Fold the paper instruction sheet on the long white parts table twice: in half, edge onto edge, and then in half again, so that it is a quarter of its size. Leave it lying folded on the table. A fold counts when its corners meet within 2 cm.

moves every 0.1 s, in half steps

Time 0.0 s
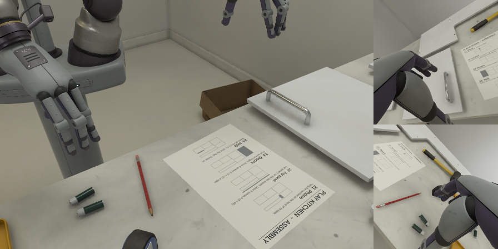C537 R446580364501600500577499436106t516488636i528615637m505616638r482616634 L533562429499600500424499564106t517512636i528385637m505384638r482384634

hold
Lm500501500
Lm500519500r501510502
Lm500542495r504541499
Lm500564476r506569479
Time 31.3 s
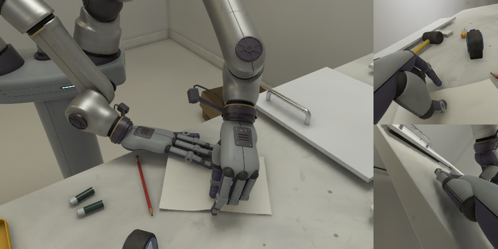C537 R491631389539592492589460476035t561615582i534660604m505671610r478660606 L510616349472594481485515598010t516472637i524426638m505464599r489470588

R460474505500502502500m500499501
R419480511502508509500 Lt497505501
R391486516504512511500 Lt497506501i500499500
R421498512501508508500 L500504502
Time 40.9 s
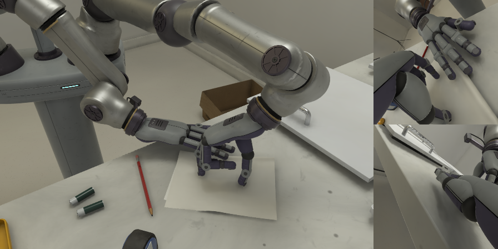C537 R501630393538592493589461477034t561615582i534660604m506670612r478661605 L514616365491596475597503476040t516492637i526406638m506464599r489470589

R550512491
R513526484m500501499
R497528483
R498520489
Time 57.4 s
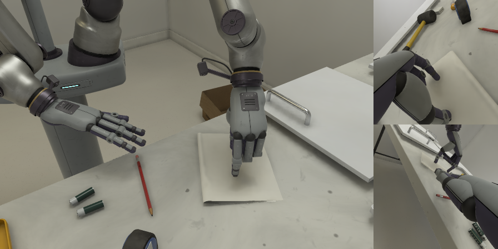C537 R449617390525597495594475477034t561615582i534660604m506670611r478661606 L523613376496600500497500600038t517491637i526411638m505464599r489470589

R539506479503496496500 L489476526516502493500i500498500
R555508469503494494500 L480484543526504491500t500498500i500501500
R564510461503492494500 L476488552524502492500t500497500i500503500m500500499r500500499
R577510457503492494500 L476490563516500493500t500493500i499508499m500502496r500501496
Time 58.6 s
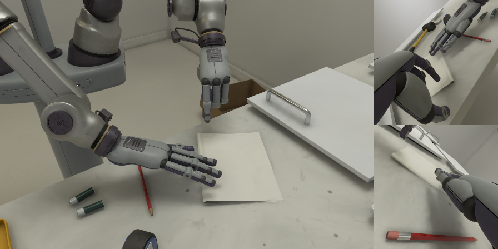C537 R487625368528596494595471489034t561615582i534660604m506670611r478661606 L509607414497599484492516598028t517483637i526415638m505464598r489469588

R504528499500500500500 L481504568476506530500t500497500i500503500m500500499r500500499
R502536500502502500500 L483504558478504530500t500499500i500501500m500500501r500500501
R500536500502502500500 L490504543485504526500t500497500i500504500m500501499r500500499
R500528502 L495504528491506517500t499500500i500499500m500500501r500500501
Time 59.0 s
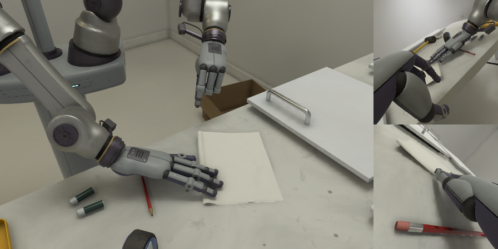C537 R488632368528596494595471488035t561615582i534660604m506671609r478661606 L505607426476592469490529595024t517481637i525418638m506464598r489469588

R500518502502500502500 L498502510t500501500
R498514502m500497504r500499501 L500500502t500501500i500498500
Rm500496505
Ri500498502m500495506r500498503
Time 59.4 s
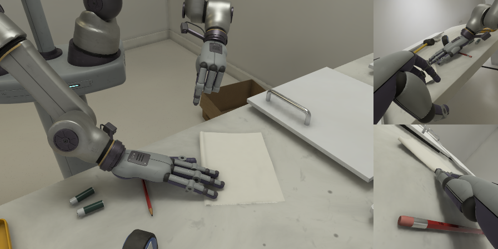C537 R488633368530595494595470488036t561615582i534661602m506673607r478662604 L504607427473591468491531595025t517482637i525416638m505464599r489469589

R497510504i500497503m500495507
Ri499496504m500494507r500497503
Ri499496505m500494508r500498502
R495512507i499496505m500493508r500497503
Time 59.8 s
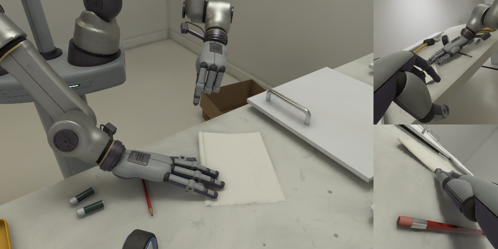C537 R488633367530595494594469488035t561615582i534660604m505672608r478661605 L504607427473591468491531595025t517482637i525416638m505464599r489469589

R486512520
R477512536m500493508
R468512549i499496505m500493508
R463514558m500493508
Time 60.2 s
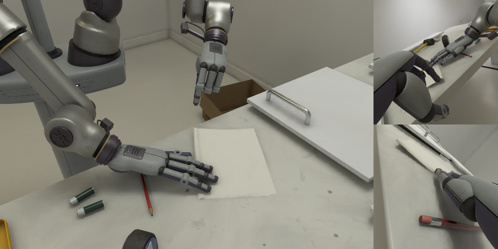C537 R485632373531595494594469487034t561615582i534659605m505671609r478660606 L504607427473591468491531595025t517482637i525416638m506464599r489469589

R460514564
R459514566m500492509
R459514566
R462514562r500499501
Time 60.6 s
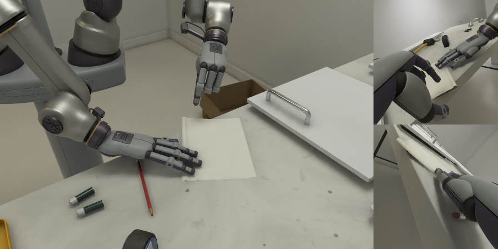C537 R477633385531595494594468487034t561615582i534659605m505671610r478660607 L504607427473591468491531595025t517482637i525416638m505464599r489469589

R465514555m500492509
R469514545r500500501
R480514529
R489514514i499496505m500491510
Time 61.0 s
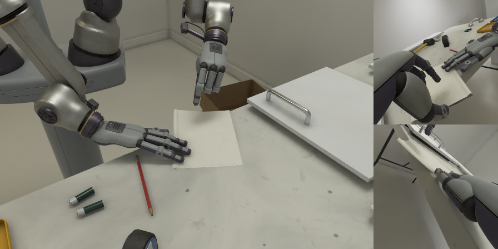C537 R472633394531595494594468487034t561615582i534659605m506671609r478660606 L504607427473591468491531595025t517482637i525416638m505464599r489469589

hold
Rr500500499
Rr500501499 L502504500t500501500i500499500
Rm500490511 L504518503494496501500
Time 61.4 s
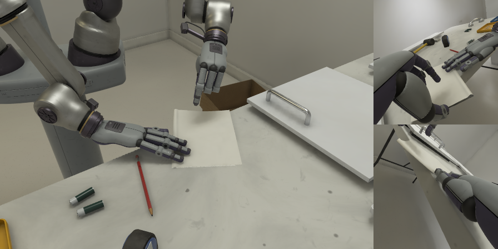C537 R472633394531595494594468487034t561615582i534659605m506671609r478661606 L504608427473591468491531595025t517482637i525416638m506464599r489469589

Rr500501499 L507536503487492502500
L507546503483490503500
Ri499495505 L508546501482488501500
Rm500489511 L506536499484486501500
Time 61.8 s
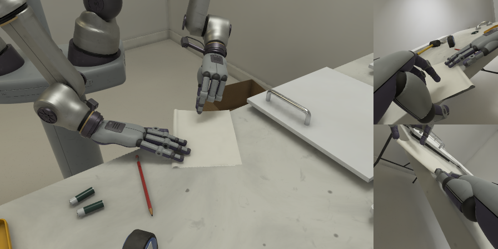C537 R472633394531595494594468487034t561615582i533659605m506671610r478662605 L506616427474586456483541590026t516482637i526415638m505464599r489469589

Rm500489512 L503522494488486500500t500498500i500502500
L501510484492490501500t500496500i500503500m500500499r500500499
L501502472494492501500t500498500i500501500
L502498470494494499500t500498500i500502500
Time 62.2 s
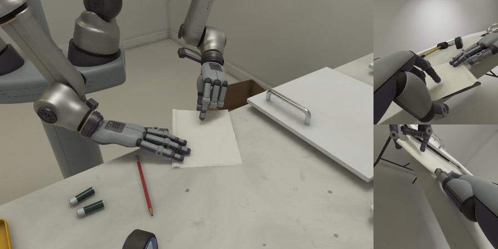C537 R472632394532595494594468487033t561615582i533658605m505671610r478662605 L507619424478582447476548585023t517480637i525418638m505463598r489469588

L499498473494498499500t500495499i499506499m500501498r500501498
Ri499496505m500489512 L499496484498500500500t500496500i500504500m500500501r500500501
L499494494500502500500i500502500m500500501r500500501
Ri499497505 L498492500502504498500t500501501
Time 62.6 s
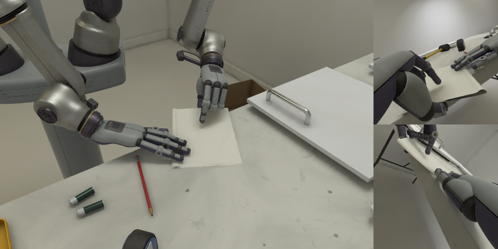C537 R472632394532595494594468487033t561615582i533658606m506671610r478662605 L507618420479581446476550583017t517476637i525422638m506464598r489470588

L498490500504506499500t500497500i500504500
R495514505 L498490500504506499500t500495500
Ri500497503m500489511 L498490502504504499500t500495500i500505500
Ri500497504m500489511 L498490502504504499500t500495500i500504500
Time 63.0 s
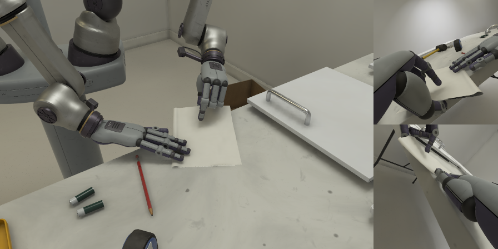C537 R472632394532595494594468487033t561615582i533658606m505670611r478662605 L506616420478583449479547586011t517472637i525426638m506464598r489470588

L498488500502506498500t500496500i500504500
Ri500497503m500489511 L498490500502504498500t500496500i500504500
Ri500497502 L500492500502504498500t500494500i500506500
Ri500498502 L500492500504504499500i500504500
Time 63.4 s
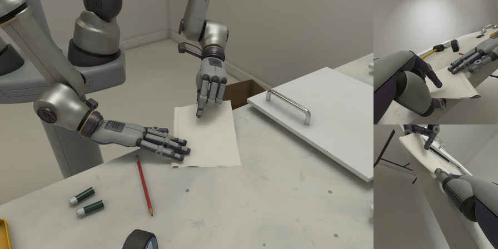C537 R472632394532595494594468487033t561615582i533658606m506670611r478662605 L506614420477584451483546587003t517467637i524431638m505464598r489470588

Ri500498502 L500494502504502499500t500495500i500504500
Ri500498501 L498494502504502499500t500495500i500504500
Ri500498501m500489512 L500494500504502499500t500495500i500504500
L500492498504502499500t499495499i499504500
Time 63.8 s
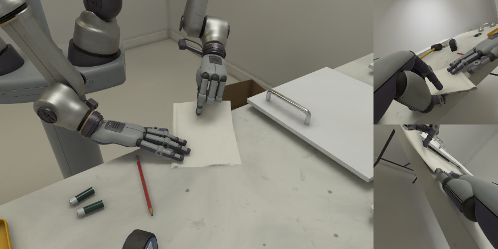C537 R472632394531595494594468487033t561615582i533658605m505670610r478662605 L505612421477586455485543589000t517462637i523437638m505463599r489470588

L501492496506502501500t499494499i499504500
Ri500498503m500488513 L501492496506502501500i500504500
Ri500497503 L501492496504500499500t499495500i500505500
Ri500498503 L501496496t499495500i500505500
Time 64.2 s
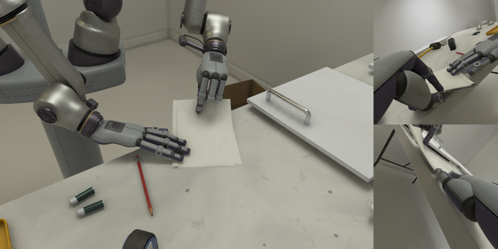C537 R472632394532595494594468487033t561615582i533658605m506670610r478662605 L505611420477588458486539591000t518459637i523442638m505463599r489470588

L500500498502500500500t499494499i500505499
Lt499492499i500505499
hold
Lt499491499
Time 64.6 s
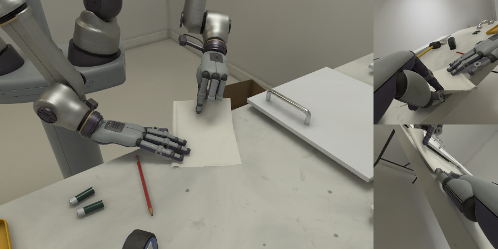C537 R472632394532595494594468487033t561615582i533658606m506670610r478662605 L505611420476588459486539591000t518458638i523443639m505463599r489470588

Rm500488512 Lt499492497
Lt499487496i499509497m500502496r500500497
Ri500499502m500487512 Lt500483495i499513495m500502495r500502495
Lt500482495i499514495m500502495r500502495
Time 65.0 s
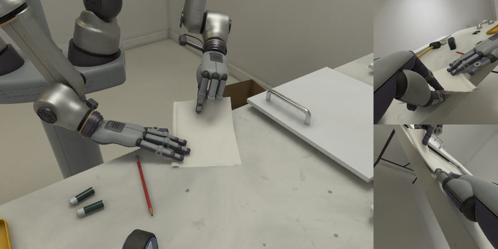C537 R472632394532595494594468487033t561615582i533659606m505670610r478662605 L505611420476588459486539591000t517458639i523444638m505463598r489471585

Lt500483494m500502495r500501495
Ri500499501m500488513 Lm500502495r500501495
R495514503i500499500 L499496494502498500500m500502495r500501495
R496514497 L501488482507492503500m500502495r500501495
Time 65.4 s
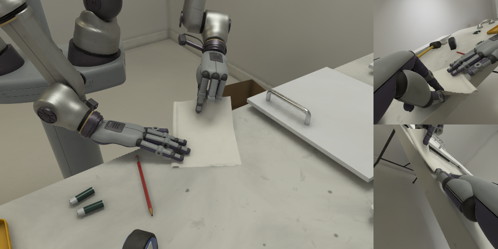C537 R472632394531595494594468487034t561615582i533659606m505670610r478662605 L505610419477588459485538591000t517458638i523445638m506463597r489472579

R500514490i500499500m500487514 L505482471513488506500m500502495r500501495
R501514484502500511500i500500499 L507478463519486508500m500502495r500501495
R499514482 L508478457521484506500m500502495r500500495
R500514480i500498501 L509478451521480506500m500502495
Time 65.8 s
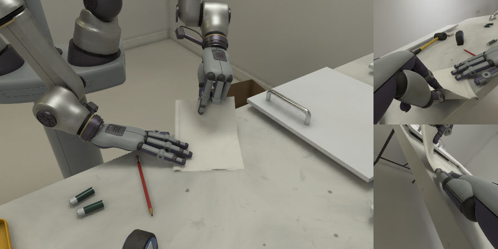C537 R473633390531595493594468488034t561615582i534659605m506671610r478662605 L507606411476592470472523593000t517458638i523445638m505464595r489473572

R500514478i500499501m500487513 L508478449520480504500m500502495r500499498
R500514476 L508478445522484504500m500502495
R501514474m500487514 L509482441522488502500m500502495r500500499
R501514472m500486514 L508482436524492500500m500502495
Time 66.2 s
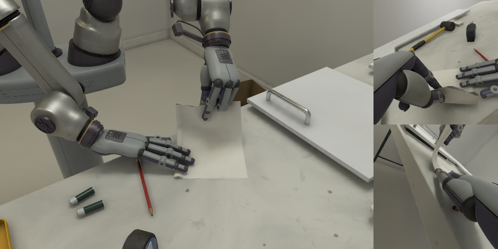C537 R474632384531595493594468489034t561615582i533659605m505671610r478662605 L508602399476595483461507592000t517458638i523445638m506465594r489472570

R501514474 L508484434524494500500m500502495
R500514476 L508488436524494500500m500502495
R500514480 L507494440524494500500m500502495
R499514486 L506500444524494500500
